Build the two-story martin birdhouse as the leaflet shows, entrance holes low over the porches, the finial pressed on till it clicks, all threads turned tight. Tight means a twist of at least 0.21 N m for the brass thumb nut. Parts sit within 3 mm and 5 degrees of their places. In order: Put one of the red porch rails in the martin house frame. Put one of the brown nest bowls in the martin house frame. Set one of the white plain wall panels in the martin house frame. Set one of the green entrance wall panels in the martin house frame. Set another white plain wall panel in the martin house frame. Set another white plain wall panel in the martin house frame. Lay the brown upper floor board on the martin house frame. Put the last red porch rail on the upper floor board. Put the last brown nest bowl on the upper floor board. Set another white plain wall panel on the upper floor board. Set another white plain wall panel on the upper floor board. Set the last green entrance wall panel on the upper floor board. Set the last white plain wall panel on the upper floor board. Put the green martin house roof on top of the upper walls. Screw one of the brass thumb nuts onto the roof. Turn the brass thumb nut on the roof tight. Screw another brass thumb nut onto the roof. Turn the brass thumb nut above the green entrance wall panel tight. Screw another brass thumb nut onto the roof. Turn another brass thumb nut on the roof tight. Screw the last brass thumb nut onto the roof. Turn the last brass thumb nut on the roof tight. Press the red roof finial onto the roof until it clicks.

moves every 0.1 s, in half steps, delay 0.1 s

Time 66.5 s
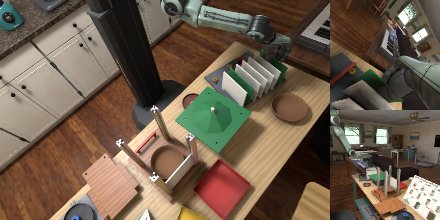C558 R596691424512598483586499551011t520542649i527571650m505571650r483572646e489615448

Ri500495499m500493498r500494500
Rt500505499i500494498m500493497
Rt500508498i500492498m500491496
Rt500512497i500494499m500491496r501497499
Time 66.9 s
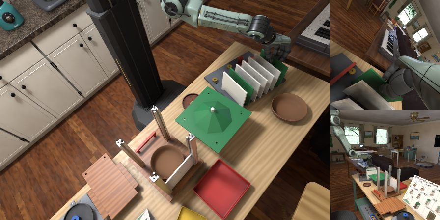C558 R596691424512598483586499551002t520545649i527566649m505566649r483567646e489615448

Rt500515496i500494499m501491496
Rt501519494i500492497m501491495r500499500
Rt501522493i500490496r500500499
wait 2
R500488500t500506497i498497498m501496498r500500501
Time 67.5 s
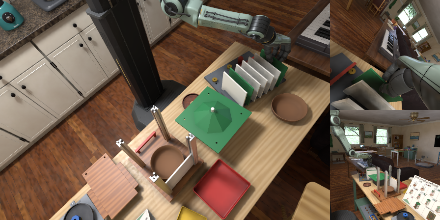C558 R596691424512598483586499551000t520546649i528565650m505565649r484567645e489615448

R502474500t500507496m501494497
R502456500t500506496m501492496r500499501
R500442500t500511495m501491496r500499500
R500436492502500496500t501516494m500491495
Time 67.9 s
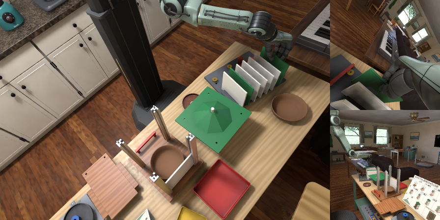C558 R596684425512598483586499551002t520544648i527566649m506563648r484566646e487616448

R503434480504502492500t500519494m500492496
R502426462505504486500
R499414442509506480500
R491408426509510478500t501517494m500501500
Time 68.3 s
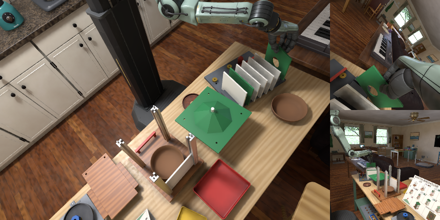C558 R597671420518597485587492549000t520546648i526568650m505563648r484566646e485617447

R480408417509512480500
R466416411507516486500t500516494i499495498
R456424408504520492500t499515495m500496499
R444436408502524498500m500493497
